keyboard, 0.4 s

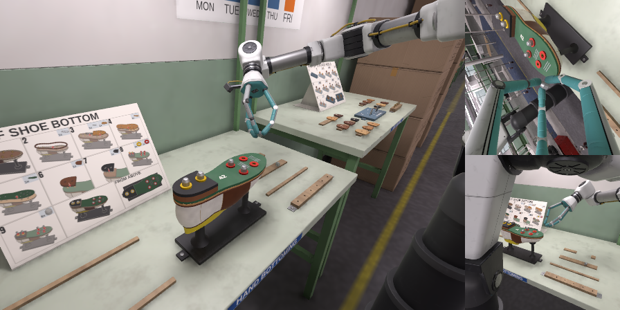R 87 248 641, 8 63 -77, 63 57 53, 11, tips 0 -9 198, 12 5 199, -12 6 199. Base. Camera 482, 2 45 89, 100 -5 0

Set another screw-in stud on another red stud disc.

> a9 r12 s57 k11 q15 j22 x11
